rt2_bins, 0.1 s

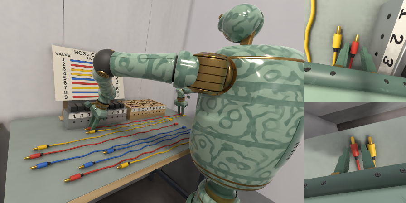R 583 -437 22, 0 -27 -96, -100 0 1, 27. L 585 347 22, 21 26 -94, 98 0 21, 27. Base. Camera -158 632 378, 71 -67 -23, -65 -74 15

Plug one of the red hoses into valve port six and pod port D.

0 127 128 128 128 128 128 193 123 128 128 128 129 128 192 128 128 128
